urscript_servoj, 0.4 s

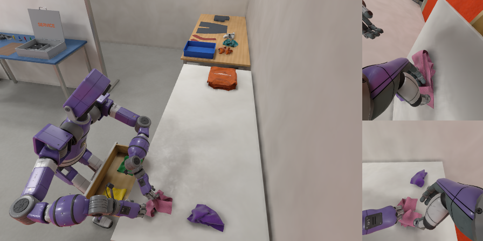R joints 97 76 -62 100 -81 53 -144, 544 -287 978, -5 59 -81, 99 -6 -10, 45, tips 15 17 124, 21 77 125, 4 77 125, -12 77 122. L joints 101 5 -90 89 28 -65 18, 559 -136 835, 48 27 -83, -44 90 4, 28, tips 15 -25 124, 21 -69 125, 4 -68 125, -12 -69 122. Torso joints 374. Base. Camera 864 -721 1956, -19 73 -66, 96 27 2
servoj([1.6863, 1.3334, -1.0738, 1.7525, -1.4112, 0.9204, -2.5190]) # right
rq_move(136) # right
set_thumb([0.015, 0.017, 0.124]) # right
set_index([0.021, 0.077, 0.125]) # right
set_middle([0.004, 0.077, 0.125]) # right
set_ring([-0.012, 0.077, 0.122]) # right
servoj([1.7550, 0.0939, -1.5637, 1.5485, 0.4907, -1.1427, 0.3059]) # left
rq_move(179) # left
set_thumb([0.015, -0.025, 0.124]) # left
set_index([0.021, -0.069, 0.125]) # left
set_middle([0.004, -0.068, 0.125]) # left
set_ring([-0.012, -0.069, 0.122]) # left
set_torso([0.374])
set_base([0.000, 0.000, 0.0000])

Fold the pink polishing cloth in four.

servoj([1.7530, 0.1000, -1.5642, 1.5528, 0.4889, -1.1409, 0.3058]) # left
rq_move(215) # left
set_thumb([0.015, -0.033, 0.124]) # left
set_index([0.021, -0.062, 0.125]) # left
set_middle([0.004, -0.060, 0.125]) # left
set_ring([-0.012, -0.061, 0.122]) # left
